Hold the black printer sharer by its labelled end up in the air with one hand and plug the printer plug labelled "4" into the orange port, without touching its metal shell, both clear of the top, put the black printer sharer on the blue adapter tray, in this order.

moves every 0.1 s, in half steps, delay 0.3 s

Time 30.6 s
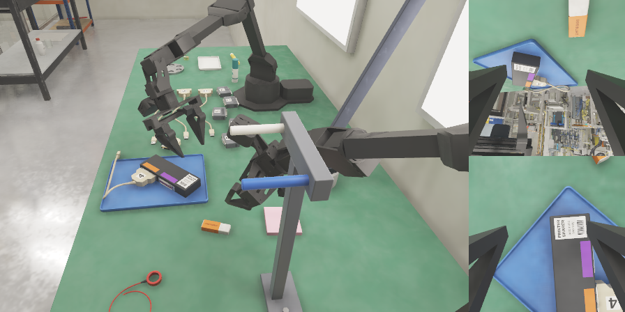C537 R476618403539587470433504426066 L498619367440574529456500410066

hold
hold
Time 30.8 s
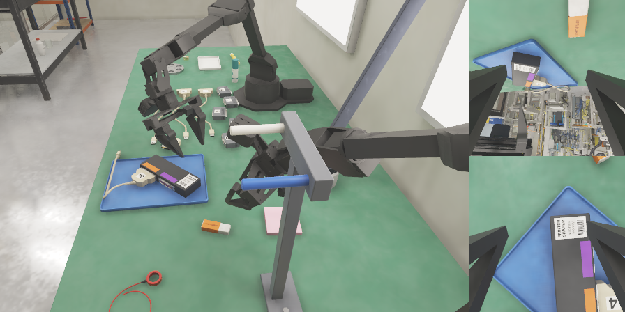C537 R476618403539587470433504426066 L498619367440574529456500410066

hold
hold
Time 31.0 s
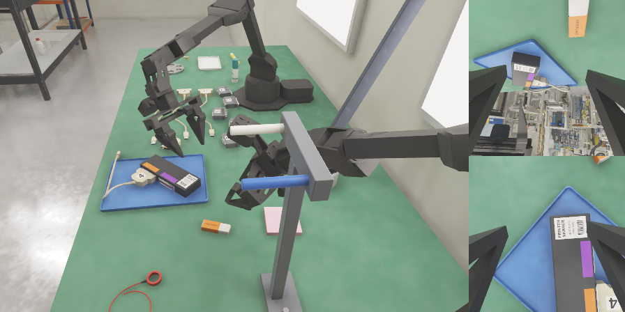C537 R476618403539587470433504426066 L498619367440574529456500410066

hold
hold
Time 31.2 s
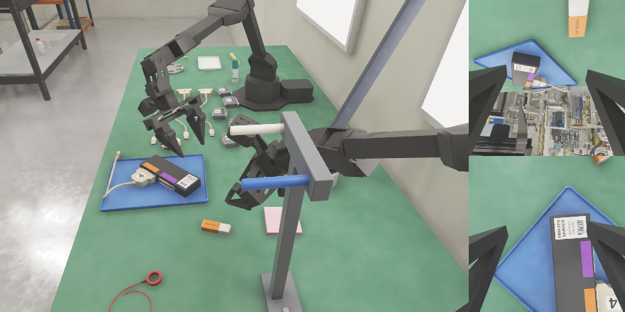C537 R476618403539587470433504426066 L498619367440574529456500410066

done
